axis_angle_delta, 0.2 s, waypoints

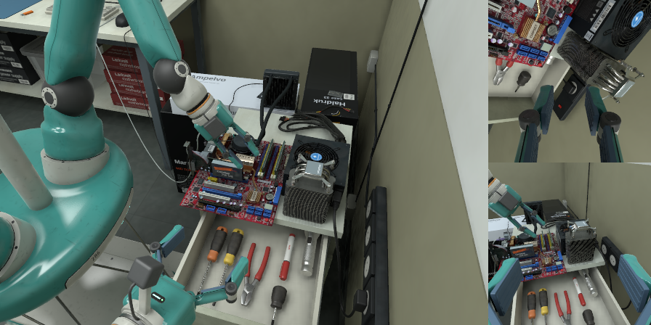R 527 -102 395, 24 96 -12, 97 -24 3, 96. L 490 194 296, 61 3 -79, 68 49 55, 34. Camera 646 -338 813, -20 69 -70, 96 28 -1

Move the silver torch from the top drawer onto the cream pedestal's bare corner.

right position: 0.0 0.0 0.0; rotation: 0.46 -0.15 0.87 0.1
left position: 2.4 -4.2 -2.7; rotation: 0.96 0.07 -0.27 7.4
